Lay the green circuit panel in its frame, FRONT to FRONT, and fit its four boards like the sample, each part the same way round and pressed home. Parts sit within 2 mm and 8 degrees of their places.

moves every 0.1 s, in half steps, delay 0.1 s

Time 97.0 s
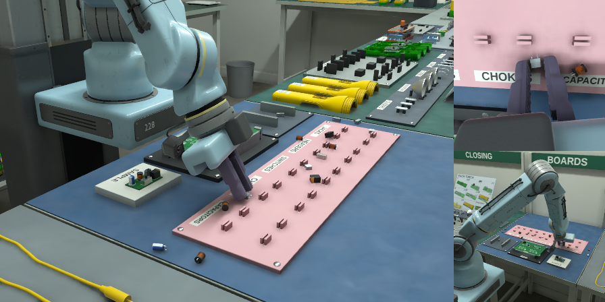C522 R508578403544588483464500407015e442469438

hold
hold
hold
hold
hold
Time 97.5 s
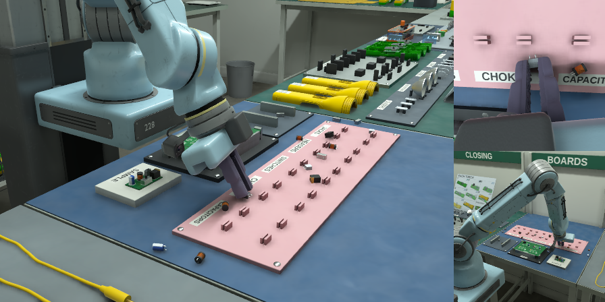C522 R508578403544588482463500407009e443469438

hold
hold
R500492500
R501482502502500503500
R511474514506502513500
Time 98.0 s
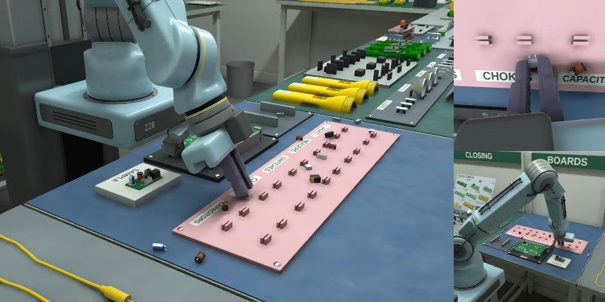C522 R508577403544588483463500407008e442468438

R524474527510504527500
R537480540517506541500e592472537
R543486549520506551500
R548492553524508556500
R546494554524508553500
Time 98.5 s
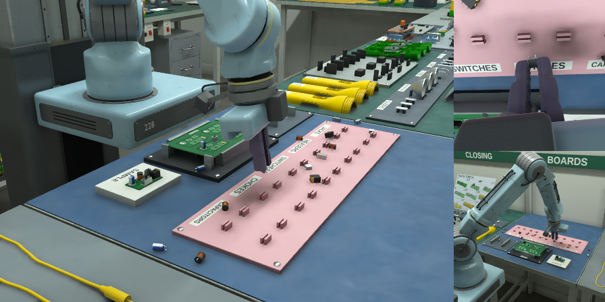C522 R516572412512599494459499409008e459462446

R545498552526508552500
R545500552527508554500e612548517
R546500554527508554500e624556528
R545500552527508549500e623562538
R543500549526506545500e611570536
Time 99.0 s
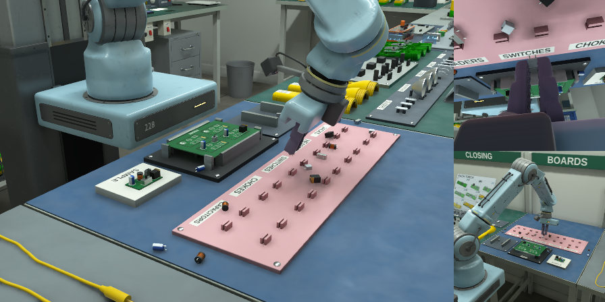C522 R528571427465592518452499412008e489472452

R540500548526506545500e597578531
R538502545525506543500e584584525
R535504540525506539500e570588517
R530510536523506533500
R519518526515504524500
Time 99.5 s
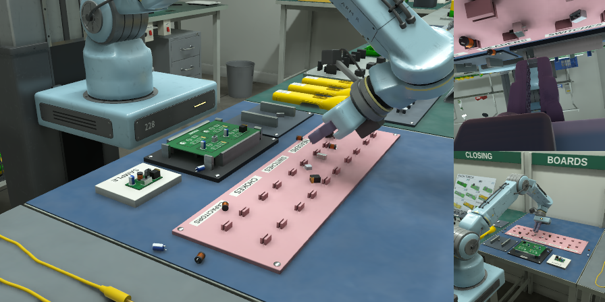C522 R538571439436566538448499415008e513492460

R510522512509502514500
R503514505
hold
hold
hold
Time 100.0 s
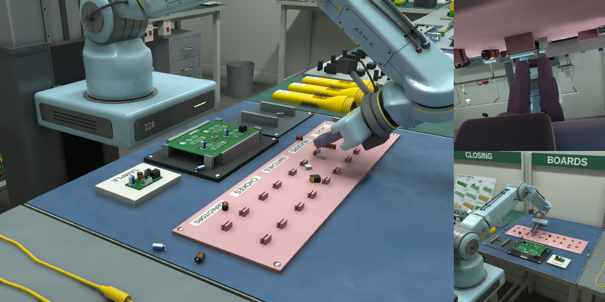C522 R540575442431558543447499416008e518503461

hold
R500504500
R500506500501500502500
R500508500
R500508500
hold
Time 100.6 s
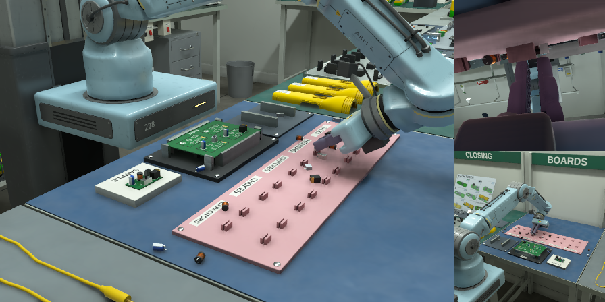C522 R540576442430558543447499416008e519504460

R500502500
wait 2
R500500500500500500510
R501500502500502500507
hold
R500500500
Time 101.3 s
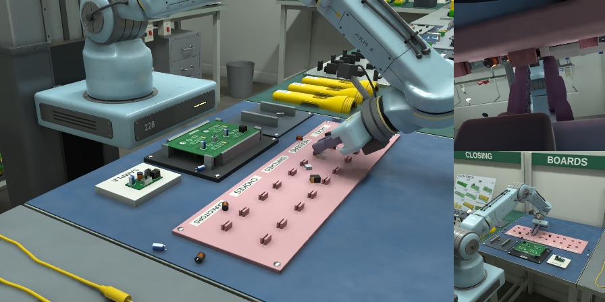C522 R540576442431558543446499416018e519504460

hold
hold
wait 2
R500498500493498488500
R500496500485498476500
R498496501479500466500
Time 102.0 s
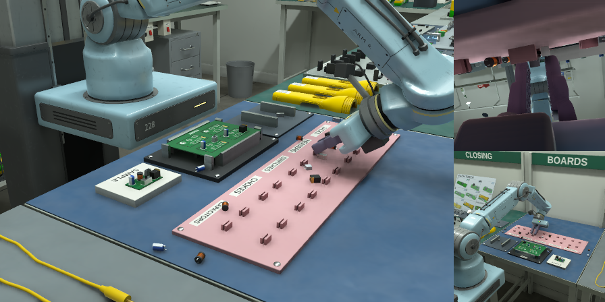C522 R540576442434563541447499415015e518502461

R501500502476500463500
R501500502474500459500
R501500502474500459500
R502500499473500458500
R502500499471500457500
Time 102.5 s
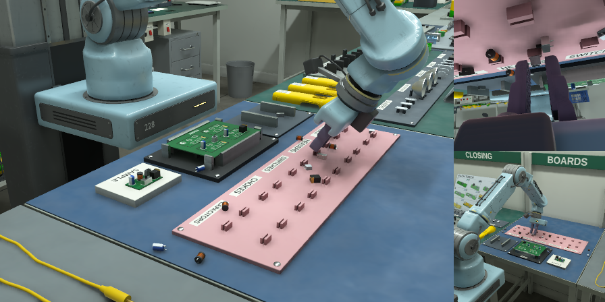C522 R540576442462589525446500416015e509480464

R499502498472500459500
R499502498474500459500
R502500499478500465500
R502498499482498471500
R502498499489498483500
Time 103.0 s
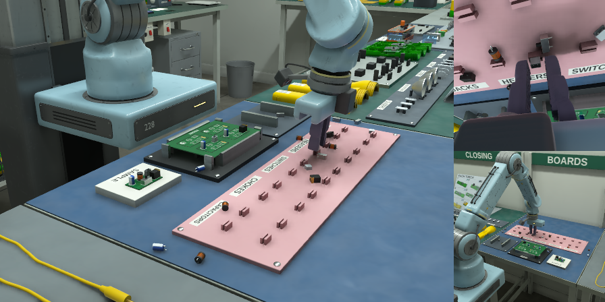C522 R540576442496600503446500416015e498464469

hold
hold
hold
R500506500
R500508500498500501500
R499506498
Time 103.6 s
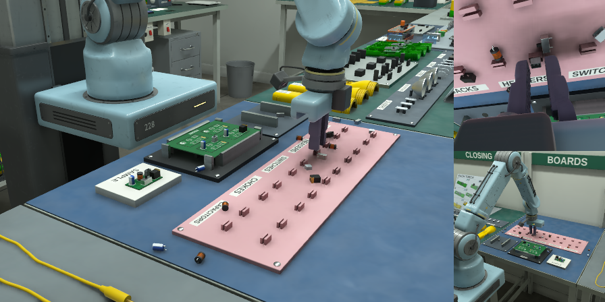C522 R540576442501600500446500416015e496462470

hold
R500500500
R501500502500500500484
hold
R500500500
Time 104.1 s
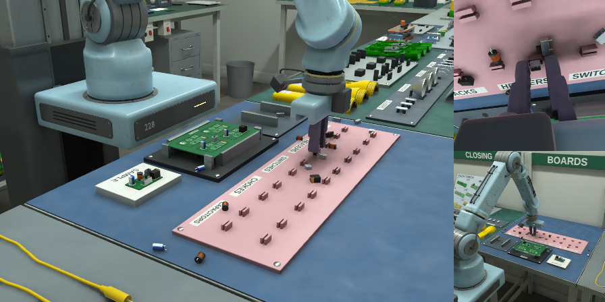C522 R540577442501600499446500416014e497463470

hold
hold
hold
hold
hold
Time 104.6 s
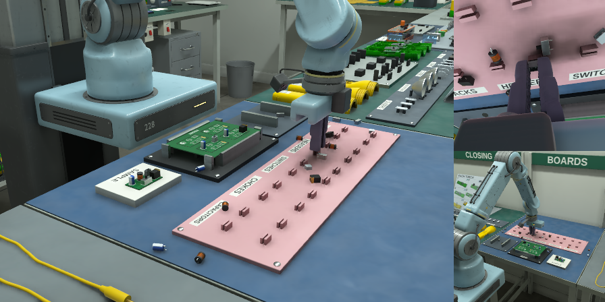C522 R540577442500600499446500416008e497463470

R500492500
R498480501
R485464507
R467454516
R440458529
R417472541
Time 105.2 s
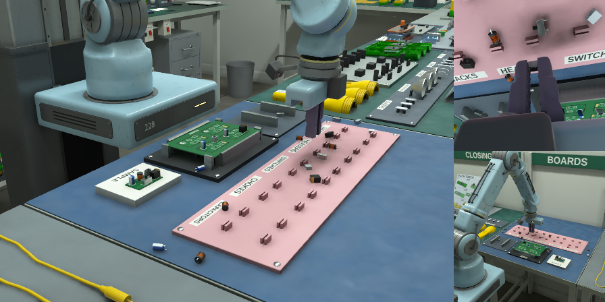C522 R536570444501600499446500416008e492457473

R404484547
R402490548
R401496549
R406500545
R419510540
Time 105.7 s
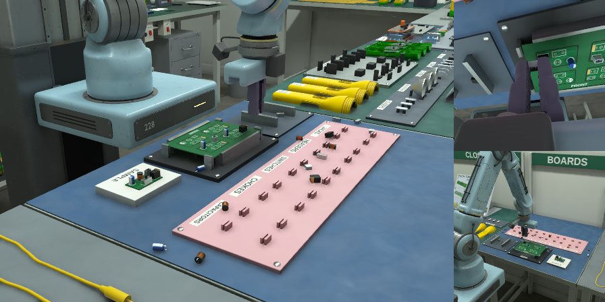C522 R511566455501600499446500416008e477445481

R433518533
R461528520
R484530508
R495522503
R498508501500502500500
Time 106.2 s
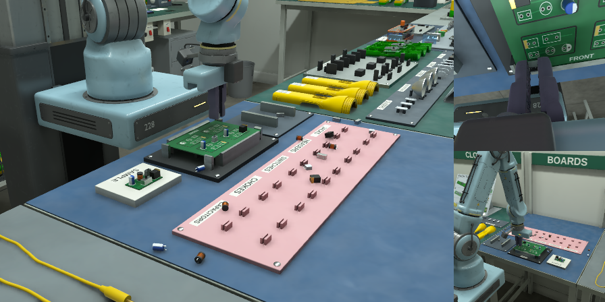C522 R497571462501600499446500416008e474444481

hold
hold
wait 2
R499502498
R499504498502498499500
R499504498
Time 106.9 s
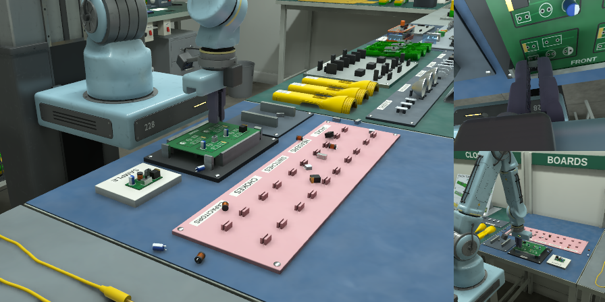C522 R496573462501600499445500416008e475445480

R500504500
R500506500
R500508500
R500508500
R500506500
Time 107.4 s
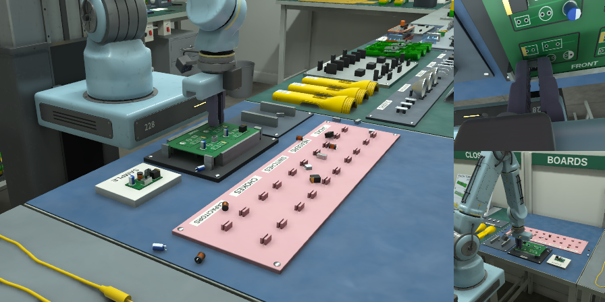C522 R496574462501600500446500416008e476445478

hold
hold
R500502500
R501500502500500500510
R501500502500500500505
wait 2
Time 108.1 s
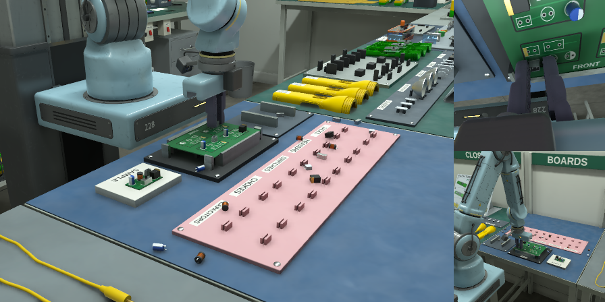C522 R497574462501600500446500416014e476446478

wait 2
R500490500
R501478497
R495470477500496500500
R488472448500490500500
R483484416500486500500
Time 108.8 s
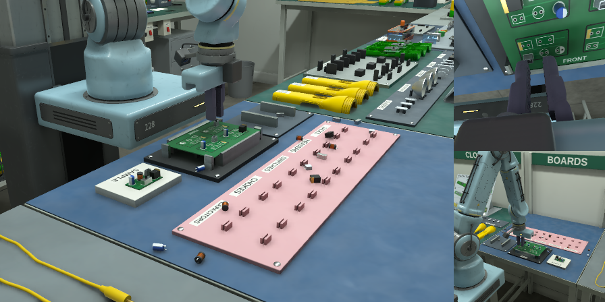C522 R496569459501600500448500415014e472443480

R477494396500482500500
R473502387500480500500
R473504387500480500500
R474506384500480500500
R473506387499480498500
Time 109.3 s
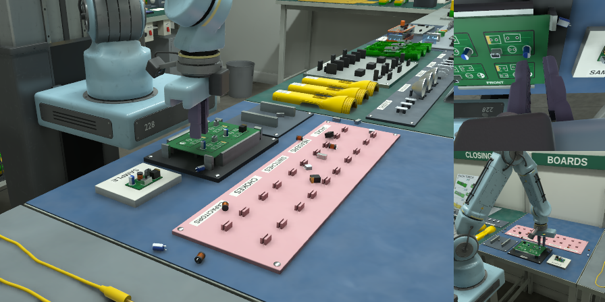C522 R490568430500600500464500407014e463447466

R473504387498480497500
R474504388497482495500
R475506386494484483500
R474506384492488469500
R474506391491492456500e387554441
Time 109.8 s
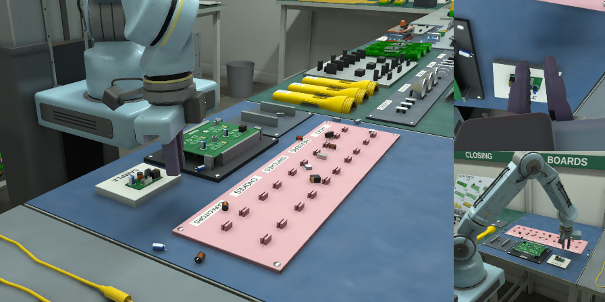C522 R483569399510599498480500402014e452458449

R478506398489494445500e379562447
R482512407489496445500e375576449
R487518423491498452500e386586454
R498526452493498467500
R505530473497500481500
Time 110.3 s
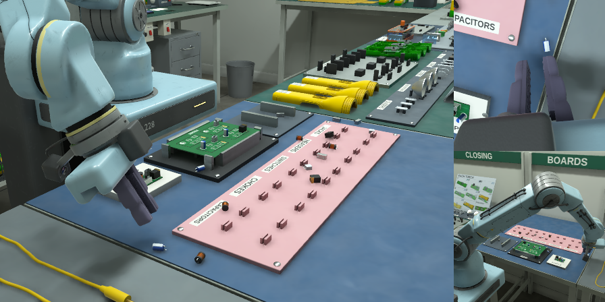C522 R478573375551586492485500401014e422476435

R510520489499500491500
hold
hold
hold
hold
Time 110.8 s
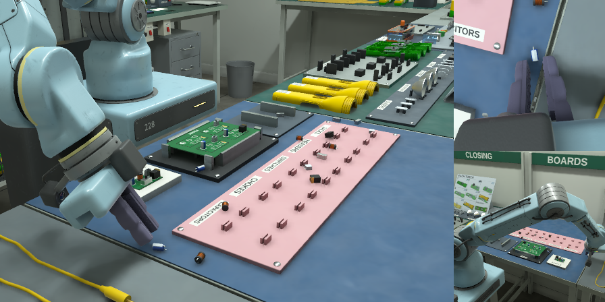C522 R479576372555583492485500401014e416484431

hold
R504508500500502500500
R508514497
R511518498
R508514497
hold
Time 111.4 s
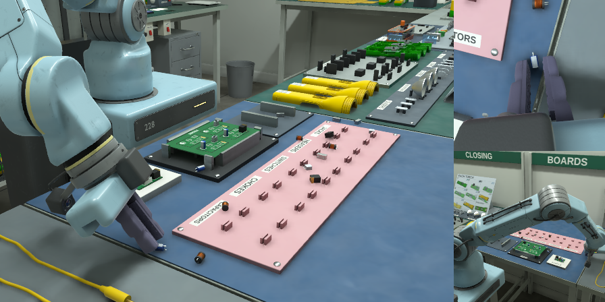C522 R480579372555583491484500401014e417485430

R500504500
R500500500500500500486
R500500500
hold
hold
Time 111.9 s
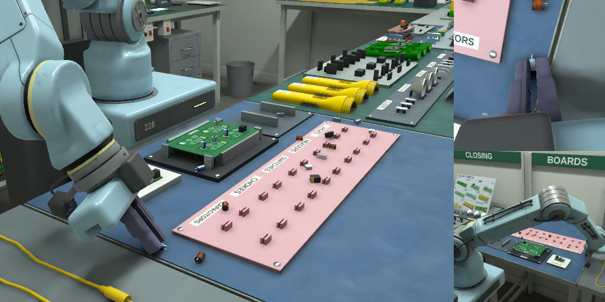C522 R481580372555583491484500401007e418486430

hold
hold
hold
hold
R500492500
R501482502499502503500
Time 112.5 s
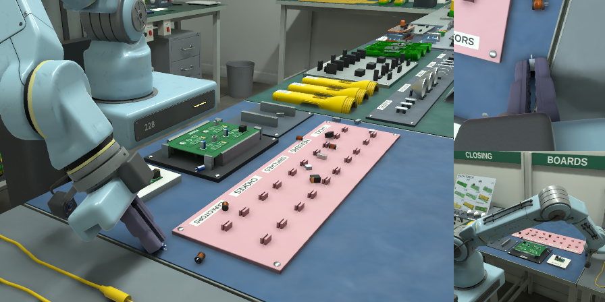C522 R481580372555583491484500401006e418486430

R512474511502514511500
R524472523506528520500
R534478531509538530500
R534486535511542533500e631434538
R539492539515546535500e629454539
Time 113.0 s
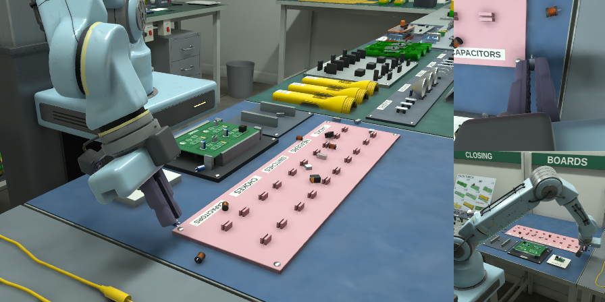C522 R486574377539591485463501407006e433473435

R540494541520550535500e627472536
R543496542524550534500e622488532
R544496543529554534500
R546498547534556531500
R546498547536556527500
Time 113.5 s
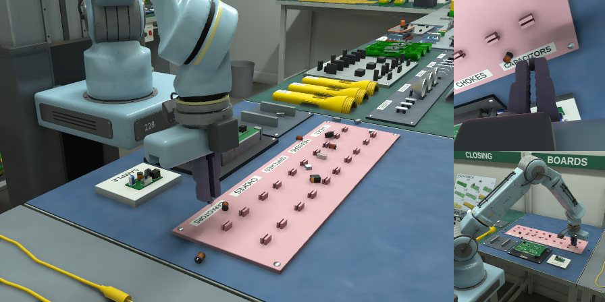C522 R497572389504600496424501435006e465466444

R545498545539556525500
R546500547543554520500
R546500547545556514500
R546498547544556510500
R546498547544554503500
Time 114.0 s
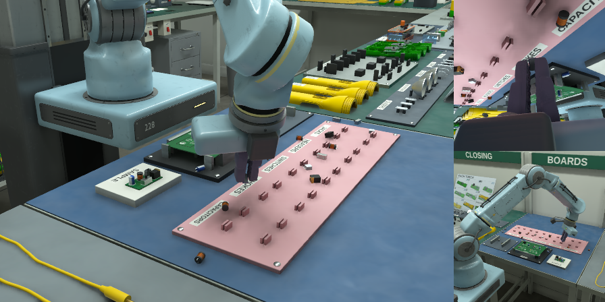C522 R509572402494593535402500482006e482476444

R546498547546554497500
R545498545546556494500
R545500545544556491500
R540502541539552487500
R535502537534546486500
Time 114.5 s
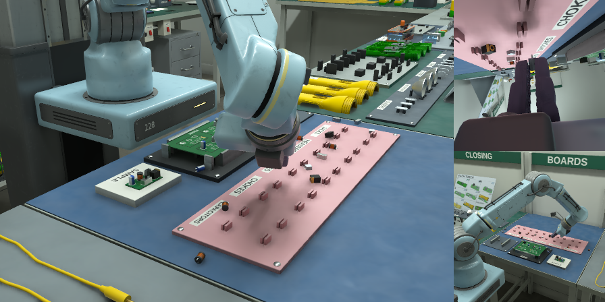C522 R521571414523571566405500532006e481484438

R527508528526536486500
R517518520517524489500
R509520511508512495500
R505510504503504498500
hold
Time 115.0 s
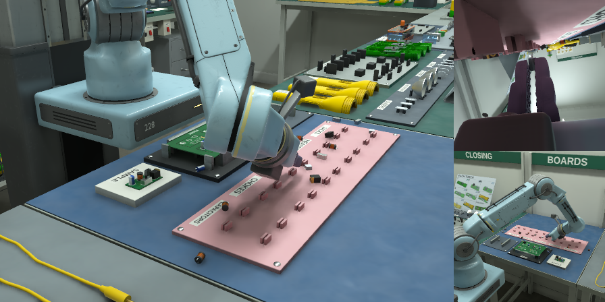C522 R527574420544556570416500554006e478487435

hold
hold
R497504499498496501500
R497508499499494503500
R500510500
R500506500
